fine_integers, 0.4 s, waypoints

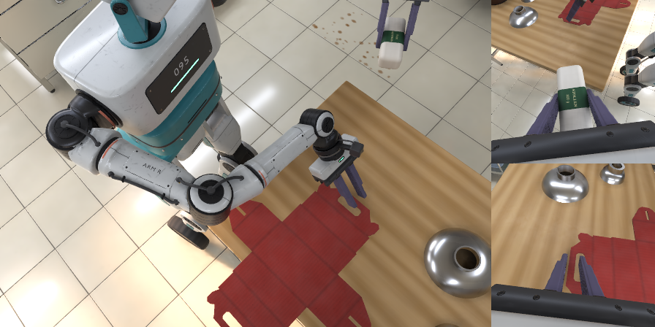R 574 57 33, 56 -12 -82, -21 -98 0, 26. L 452 463 127, 21 -54 -81, -93 -36 0, 58. Base. Camera 633 -328 1063, -32 28 -91, 82 56 -12
57368,5676,3288,29190,-3129,9155,2586,45161,46300,12692,22290,-15301,7120,5793,0,0,0

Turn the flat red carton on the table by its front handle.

57335,5670,1568,29167,-3134,9314,2586,45137,46305,12781,22289,-15298,7125,5400,-4,6,0
